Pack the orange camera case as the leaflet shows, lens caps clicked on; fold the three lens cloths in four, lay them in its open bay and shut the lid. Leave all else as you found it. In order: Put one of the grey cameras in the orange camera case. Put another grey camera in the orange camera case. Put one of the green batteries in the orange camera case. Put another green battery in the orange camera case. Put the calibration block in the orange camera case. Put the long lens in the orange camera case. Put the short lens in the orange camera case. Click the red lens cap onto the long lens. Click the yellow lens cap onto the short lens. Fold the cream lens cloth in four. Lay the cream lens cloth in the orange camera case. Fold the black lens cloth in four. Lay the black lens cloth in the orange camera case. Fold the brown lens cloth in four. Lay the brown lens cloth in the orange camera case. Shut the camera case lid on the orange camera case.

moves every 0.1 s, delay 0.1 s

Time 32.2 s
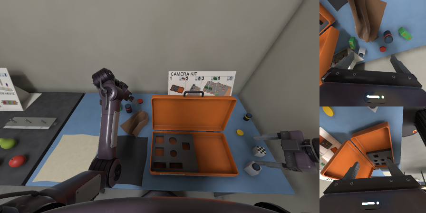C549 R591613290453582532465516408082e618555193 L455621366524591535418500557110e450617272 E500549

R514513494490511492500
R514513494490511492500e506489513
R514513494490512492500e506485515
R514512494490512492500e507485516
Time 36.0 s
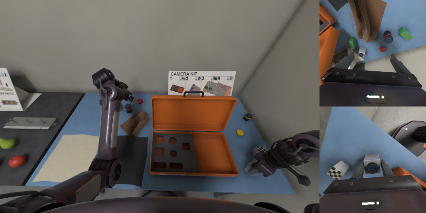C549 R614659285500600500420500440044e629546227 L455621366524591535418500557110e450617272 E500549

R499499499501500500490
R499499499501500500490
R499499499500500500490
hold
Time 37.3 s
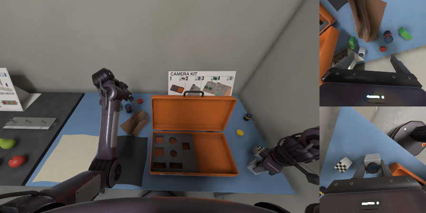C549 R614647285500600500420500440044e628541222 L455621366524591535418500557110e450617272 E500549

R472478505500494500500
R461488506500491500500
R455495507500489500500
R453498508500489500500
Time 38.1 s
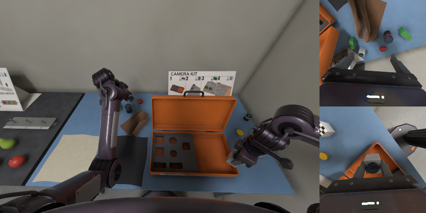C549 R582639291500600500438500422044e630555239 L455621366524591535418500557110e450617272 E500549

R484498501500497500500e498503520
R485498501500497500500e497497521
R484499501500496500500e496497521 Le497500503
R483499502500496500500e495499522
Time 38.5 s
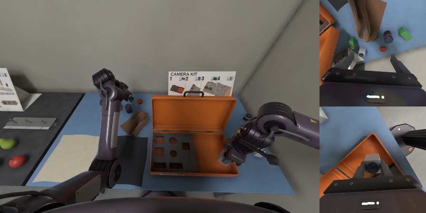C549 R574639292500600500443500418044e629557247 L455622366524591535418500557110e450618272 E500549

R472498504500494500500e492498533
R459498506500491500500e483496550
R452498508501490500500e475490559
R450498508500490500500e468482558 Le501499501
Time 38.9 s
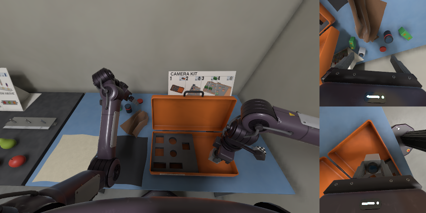C549 R558639295500600500453500412044e621554269 L455621366524591535418500557110e449617272 E500549

R452498508500489500500e462476554
R452498507500489500500e456473549
R452498507500490501500e452475542
R452498507500489501500e452480535
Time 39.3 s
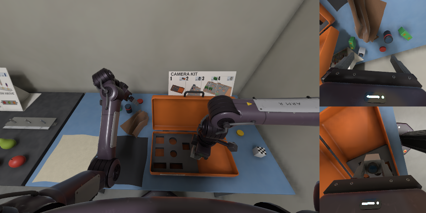C549 R540639298500600500466500406044e608546286 L456621366524591535418500557110e449617272 E500549

R452497507501489500500e450489531
R452498507501489500500e452496526
R452499507500489501500e454500520
R453499507500490501500e456501516
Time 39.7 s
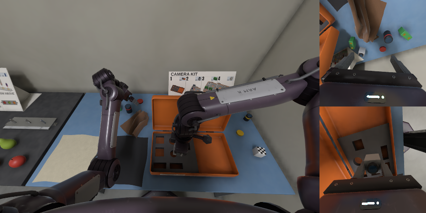C549 R519639302501600500482500402044e586540301 L456621366524591535418500557110e450617272 E500549

R459500506500491500500
R467503505500492500500
R480510502501495501500
R492516500
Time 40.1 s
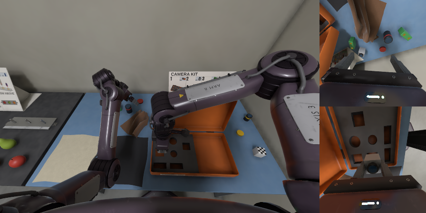C549 R501639305501600499497499400044e568541306 L456622365524591535418500557110e450617271 E500549

R499517500
R501514499
R500508499500500500500
R500502499
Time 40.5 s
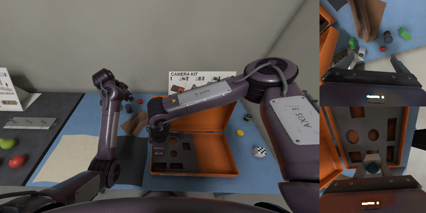C549 R498647305500600500498500400044e565546307 L456622365524591535418500557110e450617271 E500549

hold
hold
hold
hold
R501499499
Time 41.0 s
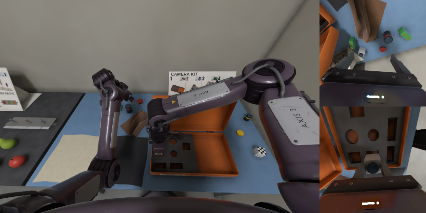C549 R498647305500600500498500400044e564546307 L456621365524591535418500557110e450617271 E500549

R502499499
hold
hold
hold
R501503499
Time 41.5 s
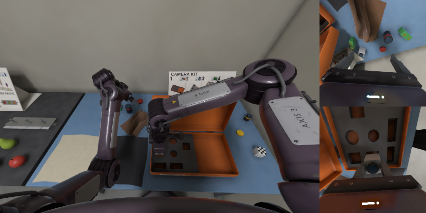C549 R499648305500600500498500400044e565546307 L456622365524591535418500557110e450617271 E500549

R502507498500501500500
R502507498
R502505499
R502503499
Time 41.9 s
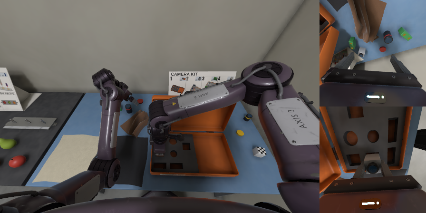C549 R499650305500600500497500400044e565548307 L456622365524591535418500557110e450617271 E500549

hold
hold
hold
R500504499
R500509499
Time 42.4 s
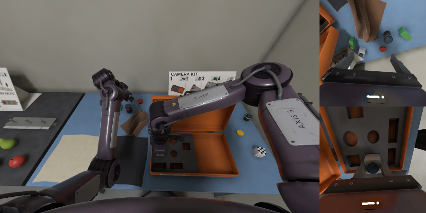C549 R500651305500600500497500400044e565548307 L456621365524591535418500557110e450617271 E500549

R500511499
R500510499e494504500
R500510499 Le501500502
R500508499
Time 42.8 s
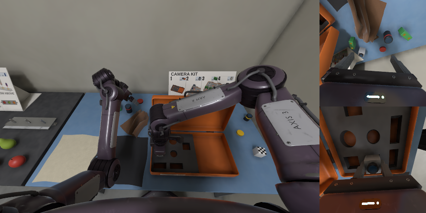C549 R499655305500600500497500400044e563550308 L456620365524591535418500557110e449617272 E500549

hold
R501503498
hold
hold
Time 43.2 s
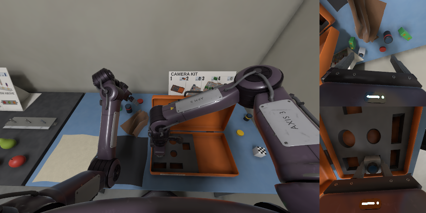C549 R499657306500600500497500400044e563551308 L456621366524591535418500557110e450617272 E500549

R501502498500500500511
R501500498
hold
hold
hold
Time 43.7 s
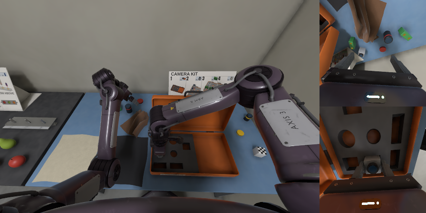C549 R499657305500600500497500400054e563550308 L456621366524591534418500557110e450617272 E500549

hold
hold
R500492499
R500483499
R501474499
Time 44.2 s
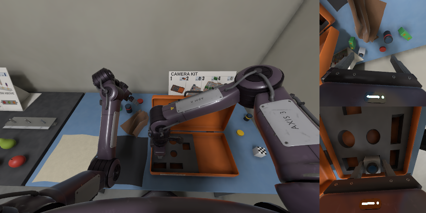C549 R499656305500600500497500400055e563550308 L456621365524591535418500557110e450617272 E500549

R502468499
R507467498500502500500
R514470498500504500500
R525479499500509500500
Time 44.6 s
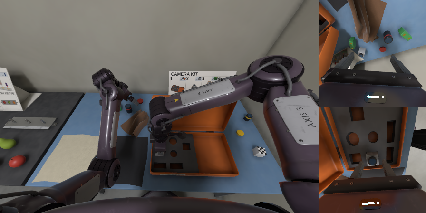C549 R501643305500600500496500400055e567543307 L456621365524591535418500557110e450617272 E500549

R534489498500514500500
R540496498500516500500
R542498498500517500500e539499484
R542499497500517500500e538499481
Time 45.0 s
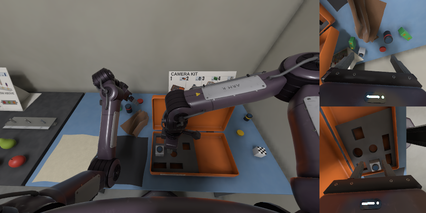C549 R517637305500600500474500403055e587540300 L456621366524591535418500557110e450617272 E500549

R542499497500516499500e538501479
R542499498500516499500e538504476
R541499498500516500500e535503473
R541500498500517500500
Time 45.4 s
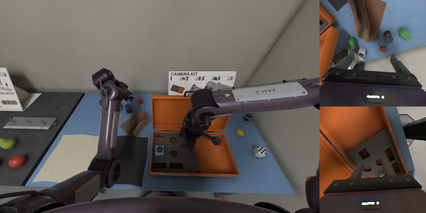C549 R535637304500600500450500413055e604541289 L456621366524591535418500557110e450617272 E500549

R541499498500517500500
R542499498500516500500
R542499498500516499500
R541499497500516499500
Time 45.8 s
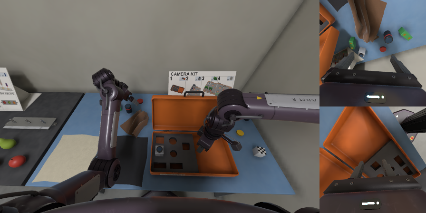C549 R554637304499600500430500429055e618544273 L456621366524591535418500557110e449617272 E500549

R541499498500516500500
R541499499500517500500
R541499498500517499500
R540499499500516499500
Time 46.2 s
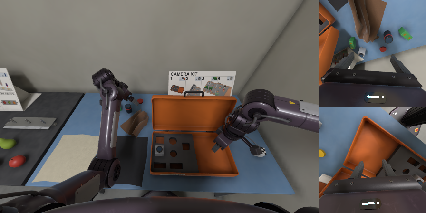C549 R573637304499600500414500449055e627549255 L456621366524591535418500557110e449617272 E500549

R540500499500516500500
R541500500500516500500
R541500500500516499503
R541501500500517499500
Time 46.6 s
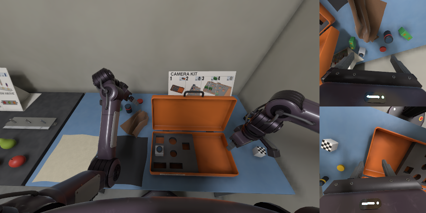C549 R589637304499600500405499469055e629552245 L455621366524591535418500557110e449617272 E500549

R541501501500517499500
R540501502500516500500
R540501502500516500504
R540501501500516499500
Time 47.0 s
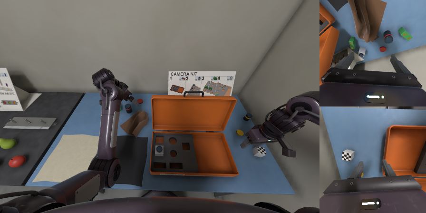C549 R610638305499600500400499497059e630555236 L455621366524591535418500557110e449617272 E500549

R538501501500516499500
R533501501500513499500
R526500501501511499500
R518500501501508500500
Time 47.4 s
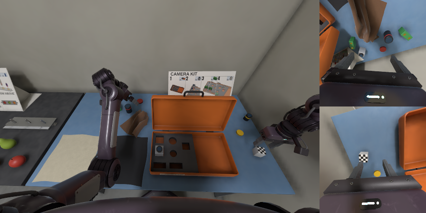C549 R625639306500600499402500518059e630555235 L455621366524591535418500557110e449617272 E500549

R512500500500505500500
R505499499
hold
hold
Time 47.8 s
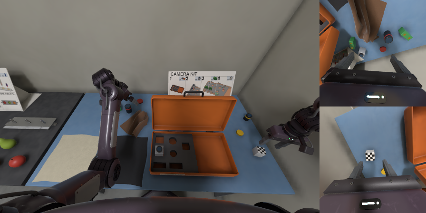C549 R631639306499600500403500526059e630555235 L455621366524591535418500557110e449617272 E500549

hold
hold
R498499499
R497499499
hold
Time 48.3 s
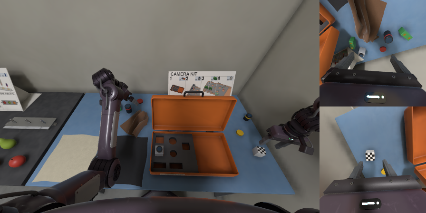C549 R631639306500600500403500526059e630555235 L455621366524591535418500557110e449617272 E500549

hold
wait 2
L498499501500499501500
L497499506501498504500
L496499511502498506500e497497505
